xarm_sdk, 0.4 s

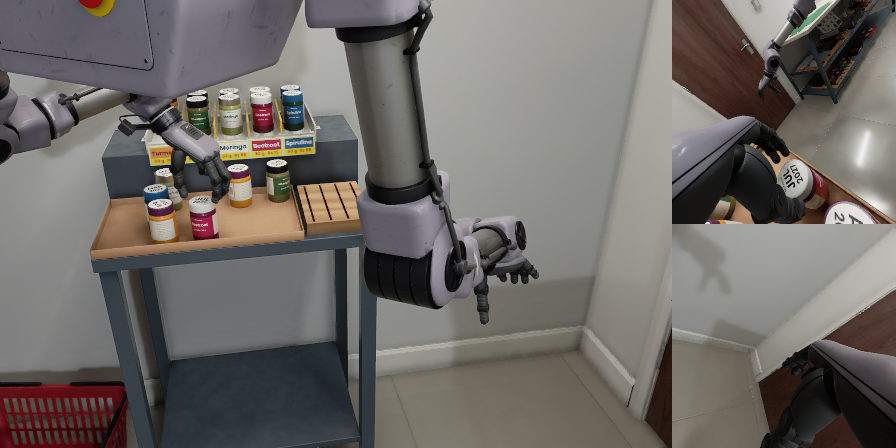R 514 -245 741, 18 -21 -96, 98 -6 20, 96, tips 15 -12 123, 26 105 124, 5 106 125, -16 106 122, -40 102 103. L 362 315 887, 0 0 -100, -27 96 0, 56, tips 15 -11 125, 24 -82 126, 5 -82 125, -11 -40 66, -27 -38 60. Base. Camera -425 -476 1365, 76 46 -45, 51 -86 -2
right.set_servo_cartesian([513.5, -244.6, 741.3, 168.3, 11.0, 84.4])
right.set_gripper_position(850)
right.move_thumb(15.0, -12.0, 123.1)
right.move_index(25.9, 105.4, 124.4)
right.move_middle(5.0, 106.3, 125.3)
right.move_ring(-16.1, 106.2, 121.7)
right.move_little(-39.7, 102.0, 103.2)
left.set_servo_cartesian([362.2, 315.4, 887.0, -180.0, 0.0, -164.5])
left.set_gripper_position(492)
left.move_thumb(14.9, -11.4, 124.6)
left.move_index(23.7, -82.0, 125.6)
left.move_middle(5.0, -81.8, 125.2)
left.move_ring(-11.3, -40.1, 65.9)
left.move_little(-27.0, -37.6, 59.6)
base.move(0.0, 0.0, 0.0)

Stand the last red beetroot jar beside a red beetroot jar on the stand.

right.set_servo_cartesian([513.5, -244.7, 741.3, 168.4, 11.0, 84.4])
left.set_servo_cartesian([362.0, 314.3, 871.3, -180.0, 0.0, -164.4])
left.set_gripper_position(369)
left.move_thumb(14.9, -16.7, 124.6)
left.move_index(23.5, -75.6, 125.6)
left.move_middle(5.0, -75.1, 125.3)
left.move_ring(-11.4, -40.1, 66.0)
left.move_little(-27.3, -37.6, 58.8)
